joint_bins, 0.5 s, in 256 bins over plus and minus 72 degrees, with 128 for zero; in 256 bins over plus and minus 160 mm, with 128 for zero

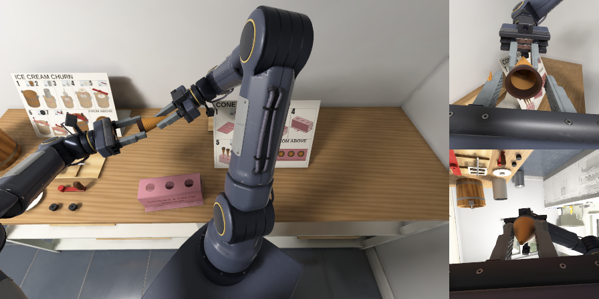R joints 37 15 -6 106 54 76 49, 430 -304 1130, 47 80 -38, -86 50 0, 29. L joints -20 73 12 56 62 80 63, 462 -249 1130, -51 -86 0, -86 51 -1, 59. Torso joints 590. Base. Head -55 55. Camera 15 -62 1593, 33 -47 -82, -82 -57 0

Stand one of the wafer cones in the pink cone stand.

127 128 128 128 128 127 128 66 127 128 126 128 130 128 127 128 128 128 128 128 128 128
